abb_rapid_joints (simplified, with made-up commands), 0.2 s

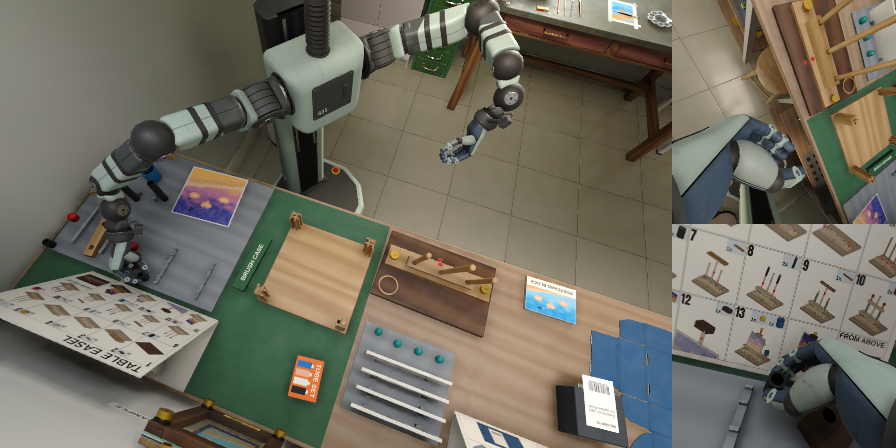R joints 150 64 -90 76 -62 9 21, 226 -732 45, 54 19 -82, 33 -94 0, 15, tips 13 25 104, 20 53 105, 5 53 105, -8 34 51. L joints 129 49 64 94 55 -52 32, 474 139 244, -32 -91 -28, -39 -14 91, 20, tips 12 -23 105, 18 -55 105, 3 -55 105, -10 -56 102. Torso joints 649. Base. Camera 734 -443 962, -32 26 -91, 57 82 3
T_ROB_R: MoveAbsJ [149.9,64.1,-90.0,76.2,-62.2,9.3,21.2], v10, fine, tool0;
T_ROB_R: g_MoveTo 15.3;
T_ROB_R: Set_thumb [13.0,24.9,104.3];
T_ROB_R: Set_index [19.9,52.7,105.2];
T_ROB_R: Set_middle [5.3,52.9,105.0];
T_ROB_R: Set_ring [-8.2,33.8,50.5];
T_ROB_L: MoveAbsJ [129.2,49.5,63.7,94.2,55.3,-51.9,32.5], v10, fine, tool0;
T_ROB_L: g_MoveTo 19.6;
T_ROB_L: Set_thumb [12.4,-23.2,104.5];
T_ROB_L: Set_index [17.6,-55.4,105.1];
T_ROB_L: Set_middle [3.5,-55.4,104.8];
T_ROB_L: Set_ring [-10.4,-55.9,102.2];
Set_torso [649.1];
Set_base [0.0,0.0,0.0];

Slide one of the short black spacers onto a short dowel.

T_ROB_R: MoveAbsJ [150.5,61.8,-92.2,77.1,-63.8,8.7,22.6], v100, fine, tool0;
T_ROB_R: g_MoveTo 0.5;
T_ROB_R: Set_thumb [13.8,36.7,101.1];
T_ROB_R: Set_index [19.0,46.6,103.5];
T_ROB_R: Set_middle [4.9,47.6,103.2];
T_ROB_R: Set_ring [-8.2,33.8,49.4];
T_ROB_L: g_MoveTo 19.1;
T_ROB_L: Set_thumb [12.3,-23.2,104.5];
T_ROB_L: Set_index [17.6,-55.6,105.1];
T_ROB_L: Set_middle [3.5,-54.7,104.9];
T_ROB_L: Set_ring [-10.5,-55.7,102.2];
Set_base [0.1,0.1,0.0];
